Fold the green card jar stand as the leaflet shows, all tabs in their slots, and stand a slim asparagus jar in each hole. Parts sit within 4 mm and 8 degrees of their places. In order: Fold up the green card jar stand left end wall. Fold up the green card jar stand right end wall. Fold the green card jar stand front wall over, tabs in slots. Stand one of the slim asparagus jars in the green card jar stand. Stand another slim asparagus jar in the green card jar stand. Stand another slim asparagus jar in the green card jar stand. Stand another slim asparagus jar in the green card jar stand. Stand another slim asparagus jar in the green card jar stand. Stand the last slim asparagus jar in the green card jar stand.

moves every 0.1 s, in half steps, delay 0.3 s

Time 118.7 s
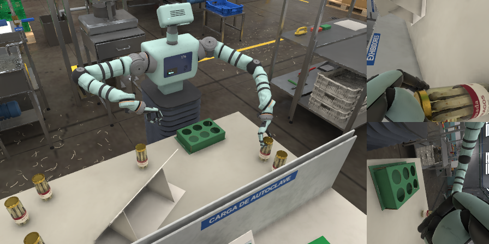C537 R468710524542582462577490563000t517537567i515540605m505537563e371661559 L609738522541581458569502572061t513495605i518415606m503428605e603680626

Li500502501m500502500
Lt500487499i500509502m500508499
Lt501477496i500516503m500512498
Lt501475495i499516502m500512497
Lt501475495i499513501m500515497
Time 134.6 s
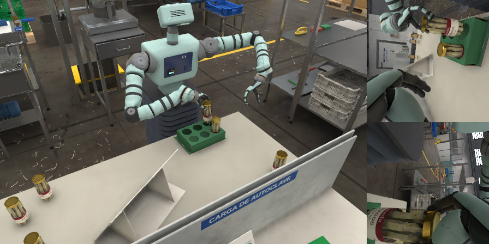C537 R532719579561579492531485594047t512512604i518573608m504571606e434702534 L595710575514582444593509537065t512499604i518422606m503422605e610656676

R502504496
R500506500
R497506501
R494504499
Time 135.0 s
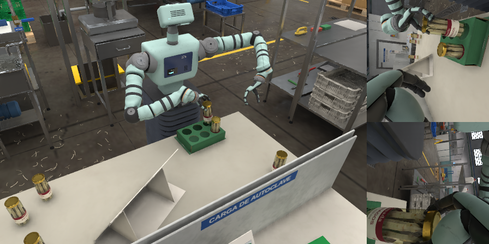C537 R533720579561579493531484594047t513512604i518573608m504571606e434703535 L595710575514582444593509537065t512499604i518422606m503422605e610656676

R490500498
R489498495
R489498495
R494502499e496508505
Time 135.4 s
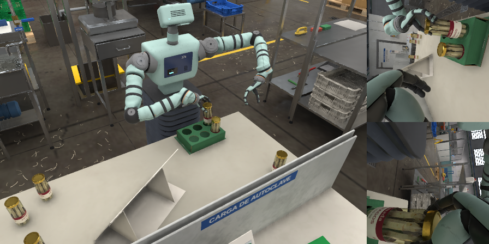C537 R533722578561579492531485594047t513512604i518573607m504571606e434704535 L595710575514582444593509537065t512499604i518422606m503422605e610656676

R497504503e501512507
R498506504
hold
R497498501
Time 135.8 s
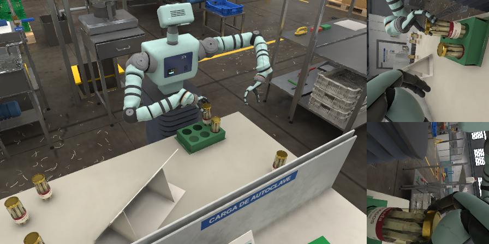C537 R532723577561579493531484594047t513512604i518573607m504571606e432705536 L595710575514582444593509537065t512499604i518422606m503422605e610656676

hold
hold
hold
hold
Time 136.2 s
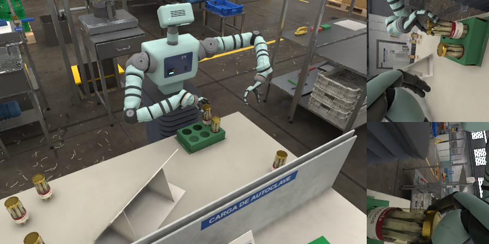C537 R532725577561579492531484594047t513512604i518573607m504571606e432706537 L595710575514582444593509537065t512499604i518422606m503422605e610656676

hold
R496494500
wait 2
R504510506495500506500
R511526514490500513500
R512532517489500515500
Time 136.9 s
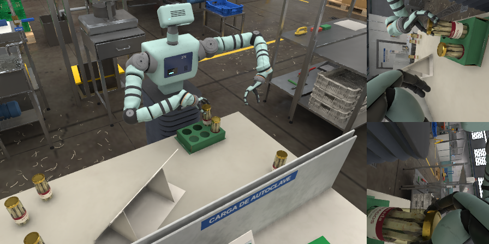C537 R532725577561579492531484594047t513512604i518573607m504571606e432706537 L595710575514582444593509537065t512499604i518422606m503422605e610656676

R509532513489500515500
R505526509493500510500
R499518506496500505500
R496510505
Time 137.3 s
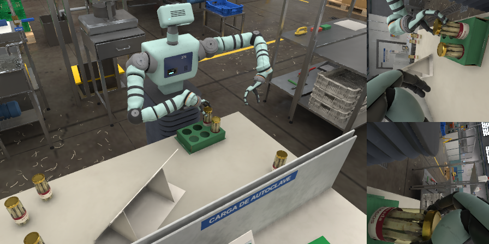C537 R534732579554583487532494594047t513512604i518573607m504571606e438706537 L595710575514582444593509537065t512499604i518422606m503422605e610656676

R495504502
hold
R497496501
hold
